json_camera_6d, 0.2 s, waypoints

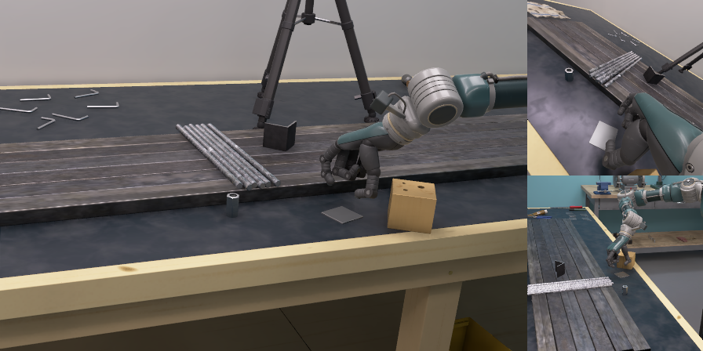R 133 29 1231, -27 94 19, -65 -33 69, 33, tips 16 14 109, 15 80 110, 6 44 74, -10 40 66, -21 39 60. Camera 1353, 7 -93 -36
{"arm": {"position": [0.133, 0.029, 1.231], "rotation": [-0.712, -0.065, -0.699, -0.647, -0.327, 0.689], "gripper": 0.033, "thumb": [0.016, 0.014, 0.109], "index": [0.015, 0.080, 0.110], "middle": [0.006, 0.044, 0.074], "ring": [-0.010, 0.040, 0.066], "little": [-0.021, 0.039, 0.060]}}

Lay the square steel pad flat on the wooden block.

{"arm": {"position": [0.133, 0.049, 1.231], "rotation": [-0.714, -0.068, -0.697, -0.648, -0.316, 0.693], "gripper": 0.033, "thumb": [0.016, 0.014, 0.108], "index": [0.015, 0.080, 0.110], "middle": [0.006, 0.044, 0.074], "ring": [-0.010, 0.040, 0.066], "little": [-0.021, 0.039, 0.060]}}
